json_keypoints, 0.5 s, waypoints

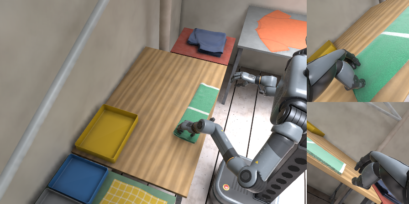R 343 -319 78, 64 1 -77, 77 2 64, 23, tips 17 27 124, 25 67 124, 6 67 125, -14 67 121. L 500 165 22, 1 -7 -100, -97 26 -3, 44, tips 17 -17 123, 26 -77 124, 6 -77 124, -15 -77 121. Base. Camera 326 991 1234, 29 -59 -75, -90 -43 0
{"right": {"points": [265.7, -319.6, 169.7, 326.5, -319.2, 64.0, 359.3, -318.5, 91.6], "thumb": [17.1, 27.3, 123.5], "index": [25.3, 66.6, 124.5], "middle": [5.6, 66.8, 124.5], "ring": [-14.4, 66.8, 121.1]}, "left": {"points": [498.9, 172.5, 142.0, 469.0, 172.8, 21.5, 530.6, 156.2, 23.1], "thumb": [17.3, -16.7, 123.0], "index": [26.3, -76.9, 124.5], "middle": [5.6, -77.0, 124.4], "ring": [-15.3, -77.2, 121.1]}, "base": [0.0, 0.0, 0.000]}

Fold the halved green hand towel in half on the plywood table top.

{"right": {"points": [265.9, -319.2, 169.8, 326.5, -318.9, 63.9, 359.7, -318.2, 91.8], "thumb": [17.0, 27.2, 123.5], "index": [25.1, 66.6, 124.5], "middle": [5.6, 66.7, 124.5], "ring": [-14.8, 66.8, 121.1]}, "left": {"points": [496.7, 227.1, 140.1, 465.4, 228.1, 19.6, 529.3, 210.9, 21.0], "thumb": [15.2, -14.8, 123.7], "index": [26.4, -76.9, 124.5], "middle": [5.6, -77.9, 124.7], "ring": [-15.4, -77.4, 121.0]}}
